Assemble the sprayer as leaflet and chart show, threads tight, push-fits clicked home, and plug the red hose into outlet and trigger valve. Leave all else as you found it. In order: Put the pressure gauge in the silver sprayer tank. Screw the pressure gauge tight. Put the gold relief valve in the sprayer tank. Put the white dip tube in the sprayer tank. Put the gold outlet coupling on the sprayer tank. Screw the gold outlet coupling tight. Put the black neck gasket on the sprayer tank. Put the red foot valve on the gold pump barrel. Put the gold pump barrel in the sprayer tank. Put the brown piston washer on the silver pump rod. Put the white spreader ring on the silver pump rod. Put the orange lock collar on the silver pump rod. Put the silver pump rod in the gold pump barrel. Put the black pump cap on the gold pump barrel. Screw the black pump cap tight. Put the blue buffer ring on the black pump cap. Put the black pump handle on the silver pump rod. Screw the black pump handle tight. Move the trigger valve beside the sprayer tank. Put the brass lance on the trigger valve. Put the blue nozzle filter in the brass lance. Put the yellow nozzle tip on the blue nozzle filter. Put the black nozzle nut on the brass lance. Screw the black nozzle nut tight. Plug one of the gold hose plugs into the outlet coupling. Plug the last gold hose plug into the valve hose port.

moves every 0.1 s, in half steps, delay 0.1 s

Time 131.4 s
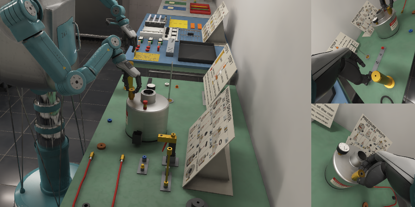C529 R482666582501600500585500448021t511529623i524564625m506565625e426640534 L472657692500600500418500558018t515476624i515430625m506456574e399567728

hold
Rt509526491i498488496m500487495
Rt503510498i499496499m500495499
Rt499500500i499501500m500501500
Rt500499500
Rt500499500i499502500m500502500
Rt501499500i500503500m500502500
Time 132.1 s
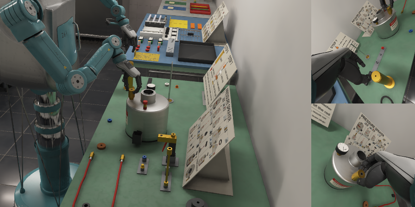C529 R483666582501600500585500447025t510526624i524565625m506566625e426639534 L472657692500600500418500558018t515476624i515430625m506456574e399567728

Rt501496500i500506500m500505500
Rt503492500i500508500m500507500
Rt504493500
Rt504497500
R500498500
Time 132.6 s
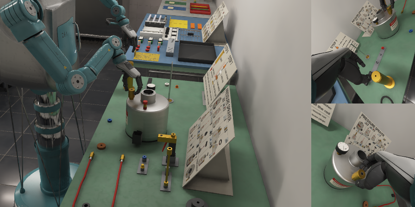C529 R483667582500600500585500447039t512519624i524573625m506573625e426640534 L472657692500600500418500558018t515476624i515430625m506456574e399567728

R500480500
R500462500e506496511
R500470500e502498513
hold
hold
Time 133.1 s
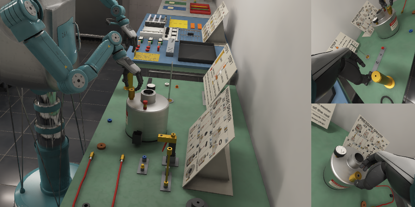C529 R483662582500600500585500447041t515519624i524574625m506574625e427639536 L472657692500600500418500558018t515476624i515430625m506456574e399567728

hold
R489492473500492500500
R478484444500480500500
R471496417500472500500
R469512405500468500500
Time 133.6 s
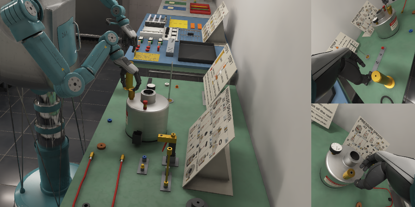C529 R480659574501600500589499455041t515519624i524574625m506574625e425640529 L472657692500600500418500558018t515476624i515430625m506456574e399567728

R472520405499466501500
R479520406499466501500
R496520405500466500500e448464380
R508522404500466500500e453448384
R504522397501466501500
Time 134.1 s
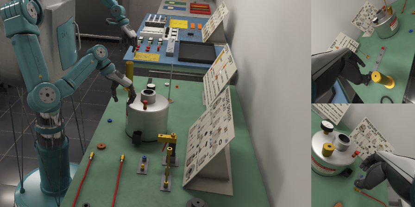C529 R475665548501600499599499485041t515519624i524574625m506574625e411637497 L472657692500600500418500558018t515476624i515430625m506456574e399567728

R489520389501466501500
R467520384500466500500
R448520386500466500500
R430520399500466500500
R421520412500466500500
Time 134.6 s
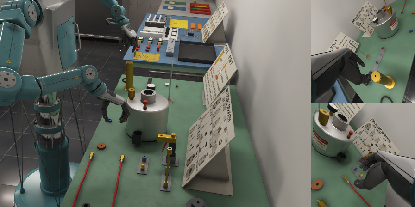C529 R468670519500600499599500517041t515519624i524574625m506574625e392614468 L472657692500600500418500558018t515476624i515430625m506456574e399567728

R431520416500464500500
R449518420501466501500
R474510446503480500500
hold
R499500499500500500500
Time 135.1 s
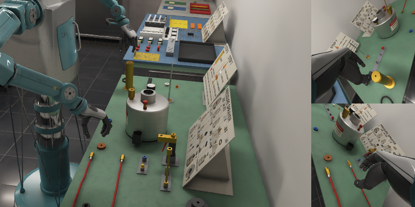C529 R454674500500600500591500542041t515519624i524574625m506574625e383584458 L472657692500600500418500558018t515476624i515430625m506456574e399567728

R500500500
hold
hold
Lt500504501i500495501m500500504
Lt499515502i502487502m499499519
Lt500526501i505473501m498472544
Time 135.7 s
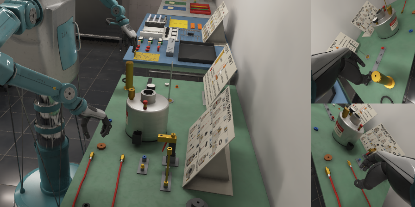C529 R454674500500600500591500541041t515519624i524574625m506574625e383584458 L472657692500600500418500558022t515478625i515427626m506456577e399567728

Lt500529498i508471498m499448545
Lt500522497m501447528
Li504490497m502464508
Lm502481500
hold
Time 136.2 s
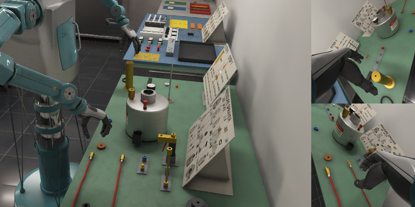C529 R454674500500600500591500541041t515519624i524574625m506574625e383584458 L472657692500600500418500558096t515511623i523395624m506400626e399567728

hold
L539502482504514493500t500498501i500508502m500503500
L575504464508530486500t500493501i500510502m500510500
L593506456509532481500t500489501i500509501m500511500
L592508458508528480500t500494501i500505500m500505500
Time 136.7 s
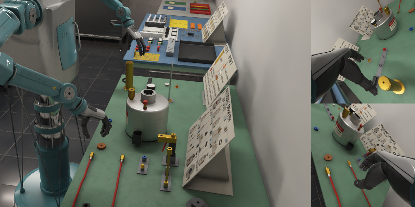C529 R454674500500600500591500541041t515519624i524574625m506574625e383584458 L483658688507600503427502569092t515509624i524402626m507400625e405573728

L591510465505522480500m500503500
L587516480502514480500
L571534512498500482500t500500499
L545554542494488489500t500498499
L509564563494480497500t500498500i500502500m500502500
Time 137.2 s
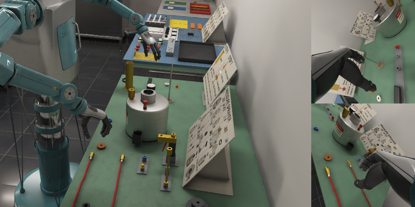C529 R454674500500600500591500541041t515519624i524574625m506574625e383584458 L505663684523597504437512576082t515503625i524406625m507405625e419589724

L482564571497478503500t500491501i500505501m500506500
L464564570496478507500t500499500i500499500m500501500
L453564565496480510500i500498500m500498500
L444564560496480510500m500497500
L438560557496482510500
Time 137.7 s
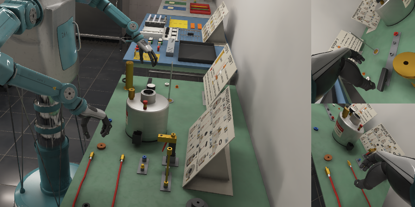C529 R454674500500600500591500541041t515519624i524574625m506574625e383584458 L498681702517598503423512562078t515499625i524406626m507406625e416594724

L434558553498482511500
L431556547498484511500
L425554542496484513500
L423554538496484513500e462522500
L430556533496486513500e455538493
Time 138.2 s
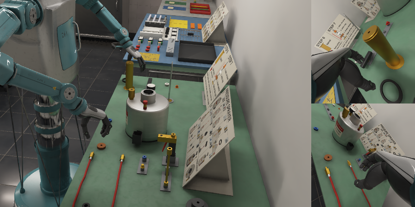C529 R454674500500600500591500541041t515519624i524574625m506574625e383584458 L478696714506600502413505549079t515500625i524406626m507406625e408597725

L439556527498488511500e461544488
L464536515e477528492
L487512505
hold
hold
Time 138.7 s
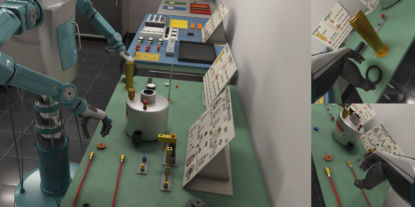C529 R454674500500600500591500541041t515519624i524574625m506574625e383584458 L468705719500600500410500543079t515500625i524406626m507406625e400604723

hold
hold
L500522500
L500544500
L501548499
L500536500
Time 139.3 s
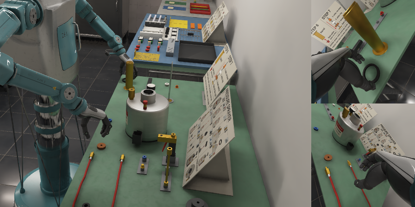C529 R454674500500600500591500541041t515519624i524574625m506574625e383584458 L468711719500600500410500543079t515500625i524406626m507406625e400609721

L499526499
L500516500
L500508500
hold
L500502500499500501500
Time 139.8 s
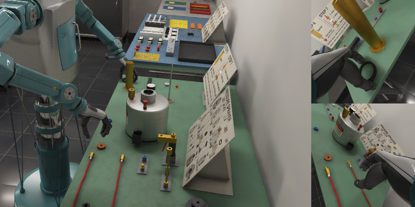C529 R454674500500600500591500541041t515519624i524574625m506574625e383584458 L468716719501600500410500543079t515500625i524406626m507406625e401616717

hold
Lm500499500
hold
L499504501
hold
L500504500m500498501
hold
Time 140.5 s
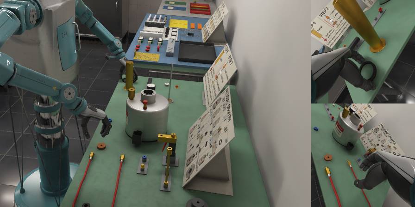C529 R454674500500600500591500541041t515519624i524574625m506574625e383584458 L468716719501600499410501543079t515500624i524406626m507407625e401616717

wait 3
L499502501
Lm499497501
hold
hold
Lt500496500i500504500m500504500
hold
Lt500496500i500504500
Lt500496500i500504500m500505500
Lt500496500i500504500m500505500
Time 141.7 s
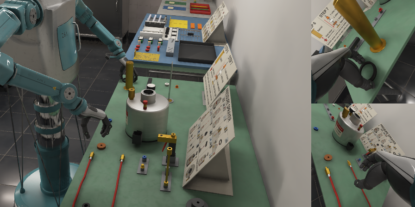C529 R454674500500600500591500541041t515519624i524574625m506574625e383584458 L468716719500600499410501543073t515497624i524410626m506407625e401616717

Lt500496500i500504500m500505500
Lt500496500i500504500m500505500
Lt500496500i500504500m500505500
Lt500501500i500499500m500505500
Lt500501500m500505500
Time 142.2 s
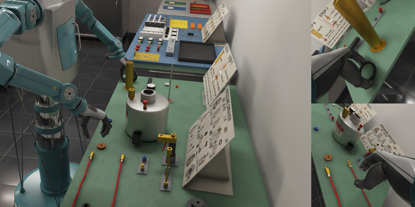C529 R454674500500600500591500541041t515519624i524574625m506574625e383584458 L468716719500600499410500543064t515493624i524415626m506413625e401616717

Lm500505500
Lm500505500
Lt500496500i500501500m500501500
Lt500491500i500503500m500502500
Lt501489500i500504500m500503500
hold
Lt500490500i500505500m500506500
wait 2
L500484500
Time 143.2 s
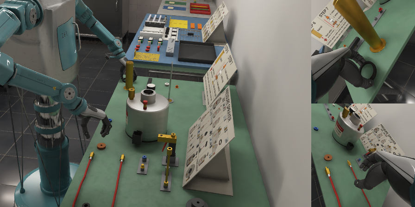C529 R454674500500600500591500541041t515519624i524574625m506574625e383584458 L468716719500600499410500543061t515492625i524415626m506416625e401616717

L500468500
L500472500
hold
L500498500
hold
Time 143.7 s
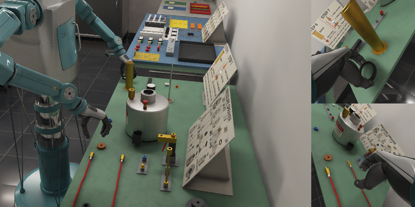C529 R454674500500600500591500541041t515519624i524574625m506574625e383584458 L468711719500600500410500543061t515492625i524415626m506416626e400611720

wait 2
L500454503
L500412503
L499414499e492414531
L498440496500500500500e492440517
L500452500
